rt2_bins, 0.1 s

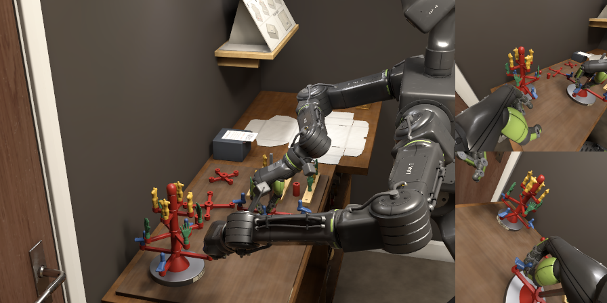R 413 100 124, 11 0 -99, 96 25 11, 0, tips 16 39 124, 24 56 126, 7 52 125, -10 43 56, -22 42 51. L 415 352 164, -19 -58 -79, -95 31 0, 22, tips 15 -21 124, 15 -73 125, 7 -43 74, -10 -40 66, -22 -39 60. Base. Camera 82 1457 926, 27 -87 -42, -96 -29 -3

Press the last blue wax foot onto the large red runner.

0 128 128 126 128 128 128 255 128 128 128 128 128 128 128 128 128 128 128 128 128 128 128 128 128 128 128 128 128 194 128 128 128 128 128 128 128 128 128 128 128 128 128 128 128 128 128 128
